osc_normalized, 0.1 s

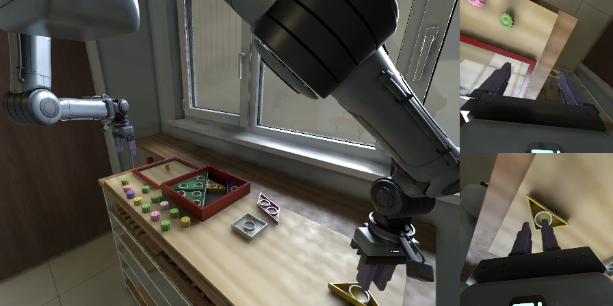R 194 -644 802, 0 1 -100, -57 82 1, 23. L 270 359 870, 0 0 -100, 0 100 0, 94. Base. Camera -236 -567 1206, 79 51 -35, 55 -84 1

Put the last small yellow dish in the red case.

[0.006, -0.005, -0.043, 0.000, 0.000, 0.000, 0.51, 0.000, 0.000, 0.000, 0.000, 0.000, 0.000, -1.00, 0.000, 0.000, 0.000]
